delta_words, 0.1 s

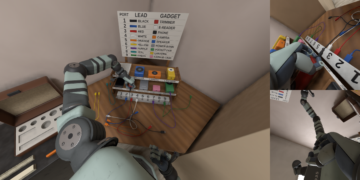R 110 458 62, 7 -99 10, -88 -1 48, 14, tips 15 21 91, 14 58 92, 6 36 62, -9 34 55. L -33 557 494, 7 100 -5, -94 9 34, 0, tips 22 -31 90, 15 -49 92, 5 -38 53, -9 -36 47. Base. Head 40 49. Camera 1469, 0 76 65, 100 0 0

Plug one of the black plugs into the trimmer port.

R near 1 open 1t501499500i500499500m500500500r500500499 L left 1 near 1 tipaway 0 open 7t498507500i500493499m500501503r500501502 B500500500 E500500
